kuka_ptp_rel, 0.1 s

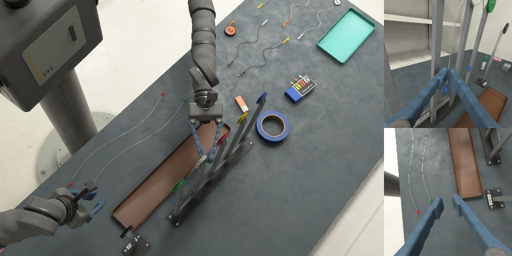R joints 31 67 -33 133 -120 95 -59, 376 -212 139, 5 46 -89, 99 -10 0, 20. L joints 30 51 -53 118 -146 11 11, 554 63 179, 62 -77 -11, -78 -62 -6, 0. Camera 667 -299 1284, -17 34 -92, 80 60 8

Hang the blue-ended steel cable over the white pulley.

L: PTP_REL {A1 -0.24, A2 -0.12, A3 0.32, A4 0.00, A5 0.78, A6 0.15, A7 -0.97}
